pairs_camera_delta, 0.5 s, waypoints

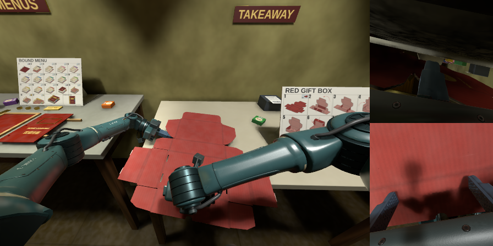R 14 236 432, 5 55 83, 99 8 -11, 110. L -69 68 672, 92 38 11, 14 -56 82, 0. Base. Head 17 34. Camera 454, 0 -83 -56

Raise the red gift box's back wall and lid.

R: position x=+5 y=-54 z=+48 rotation rx=+16.6 ry=-1.8 rz=-3.5 grip=+1 | L: position x=-1 y=-1 z=+0 rotation rx=+0.1 ry=+0.0 rz=+0.0 | base forward=+0 left=+0 turn_left=+0.0
